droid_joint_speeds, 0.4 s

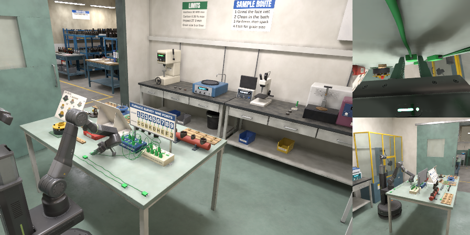R joints -8 37 81 49 90 55, 459 184 17, -41 71 -57, -87 -50 0, 30. Torso joints 250. Base. Camera -378 -1280 948, 73 58 -36, 63 -77 4

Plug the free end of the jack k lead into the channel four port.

[0.01, -0.03, -0.02, -0.01, 0.04, 0.03, 1.00, 0.000, 0.000, 0.000, 0.000]
